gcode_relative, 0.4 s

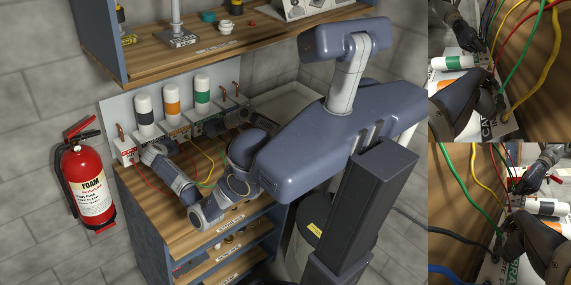R 656 -49 76, 73 -1 -69, 1 100 0, 2, tips 18 35 106, 18 58 108, 7 45 62, -10 43 56, -22 42 51. L 655 173 75, 73 2 -69, -2 100 0, 2, tips 18 -35 106, 18 -58 109, 7 -45 63, -10 -43 56, -22 -42 51. Base. Camera -330 622 1040, 62 -45 -65, -58 -82 1

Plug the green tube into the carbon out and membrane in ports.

T1 G91 G1 X9.4 Y9.4 Z-6.9 A-0.1 B0.0 C1.8 S0.0
T1 M100 (thumb) -1.3 -7.6 5.3
T1 M100 (index) -1.7 6.8 5.0
T1 M100 (ring) 0.0 1.0 -0.6
T1 M100 (little) -0.5 1.4 -1.2
T2 G91 G1 X9.3 Y-6.0 Z-6.6 A0.0 B0.1 C-1.9 S0.0
T2 M100 (thumb) -2.1 9.9 7.2
T2 M100 (index) -2.5 -8.0 6.9
T2 M100 (middle) 0.0 -1.3 -0.2
T2 M100 (ring) 0.1 -0.9 -0.3
